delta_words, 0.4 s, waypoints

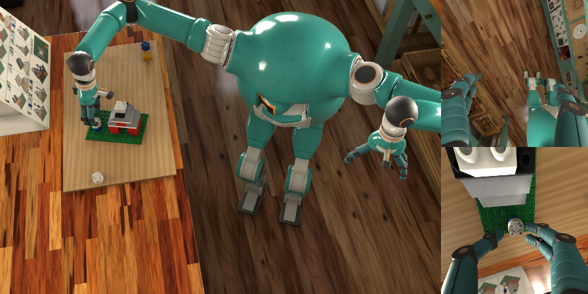R -436 1277 993, -5 100 -5, -13 -5 -99, 35, tips 0 -26 146, 12 25 147, -12 25 147. L 401 1125 695, 0 100 -1, -96 0 29, 126, tips 0 75 145, 12 -74 147, -12 -74 147. Base. Camera 2158, -1 83 56, 100 1 0

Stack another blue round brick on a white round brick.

R right 32 up 20 away 93 cw 26 tipright 1 open 7t500496500i500504500m500504500 L right 0 B500500500
